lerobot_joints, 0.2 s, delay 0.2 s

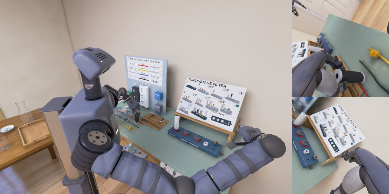R joints 60 17 -14 63 73 -83 -61, 697 -141 260, 29 31 -91, 22 90 38, 96, tips 15 -12 123, 21 106 124, 4 106 125, -13 107 122, -28 104 102. L joints -39 25 65 127 88 -93 -84, 237 461 108, 31 18 -93, -51 86 0, 25, tips 15 -26 124, 24 -66 126, 6 -66 125, -9 -41 57, -21 -41 52. Torso joints 748. Base. Camera 213 -602 742, 9 91 -41, 99 -12 -3
{"right_j1.pos": 60.4, "right_j2.pos": 16.6, "right_j3.pos": -13.8, "right_j4.pos": 63.0, "right_j5.pos": 72.8, "right_j6.pos": -83.2, "right_j7.pos": -61.5, "right_grip.pos": 100, "right_thumb_x.pos": 15.0, "right_thumb_y.pos": -12.0, "right_thumb_z.pos": 123.1, "right_index_x.pos": 21.1, "right_index_y.pos": 105.7, "right_index_z.pos": 124.2, "right_middle_x.pos": 4.0, "right_middle_y.pos": 106.3, "right_middle_z.pos": 125.3, "right_ring_x.pos": -12.5, "right_ring_y.pos": 106.7, "right_ring_z.pos": 121.6, "right_little_x.pos": -28.1, "right_little_y.pos": 104.4, "right_little_z.pos": 102.2, "left_j1.pos": -39.0, "left_j2.pos": 24.8, "left_j3.pos": 65.2, "left_j4.pos": 127.0, "left_j5.pos": 88.1, "left_j6.pos": -93.0, "left_j7.pos": -84.0, "left_grip.pos": 26, "left_thumb_x.pos": 14.6, "left_thumb_y.pos": -25.9, "left_thumb_z.pos": 124.1, "left_index_x.pos": 24.3, "left_index_y.pos": -66.1, "left_index_z.pos": 125.6, "left_middle_x.pos": 6.4, "left_middle_y.pos": -66.1, "left_middle_z.pos": 124.6, "left_ring_x.pos": -9.5, "left_ring_y.pos": -40.9, "left_ring_z.pos": 57.2, "left_little_x.pos": -21.4, "left_little_y.pos": -40.8, "left_little_z.pos": 52.1, "t1.pos": 748.5, "forward.pos": 0.0, "left.pos": 0.0, "turn_left.pos": 0.0}

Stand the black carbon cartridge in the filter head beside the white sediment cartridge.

{"right_j1.pos": 60.4, "right_j2.pos": 16.6, "right_j3.pos": -13.8, "right_j4.pos": 63.1, "right_j5.pos": 72.8, "right_j6.pos": -83.2, "right_j7.pos": -61.5, "right_grip.pos": 100, "right_thumb_x.pos": 14.9, "right_thumb_y.pos": -12.0, "right_thumb_z.pos": 123.1, "right_index_x.pos": 21.1, "right_index_y.pos": 105.6, "right_index_z.pos": 124.3, "right_middle_x.pos": 3.9, "right_middle_y.pos": 106.3, "right_middle_z.pos": 125.3, "right_ring_x.pos": -12.6, "right_ring_y.pos": 106.7, "right_ring_z.pos": 121.6, "right_little_x.pos": -28.2, "right_little_y.pos": 104.3, "right_little_z.pos": 102.2, "left_j1.pos": -29.1, "left_j2.pos": 37.8, "left_j3.pos": 54.0, "left_j4.pos": 130.2, "left_j5.pos": 82.1, "left_j6.pos": -88.4, "left_j7.pos": -61.9, "left_grip.pos": 11, "left_thumb_x.pos": 17.7, "left_thumb_y.pos": -51.7, "left_thumb_z.pos": 115.5, "left_index_x.pos": 21.9, "left_index_y.pos": -51.6, "left_index_z.pos": 120.8, "left_middle_x.pos": 5.6, "left_middle_y.pos": -55.3, "left_middle_z.pos": 120.3, "left_ring_x.pos": -10.1, "left_ring_y.pos": -43.4, "left_ring_z.pos": 55.7, "left_little_x.pos": -21.1, "left_little_y.pos": -40.9, "left_little_z.pos": 52.0, "t1.pos": 748.5, "forward.pos": -0.2, "left.pos": 0.0, "turn_left.pos": 0.0}
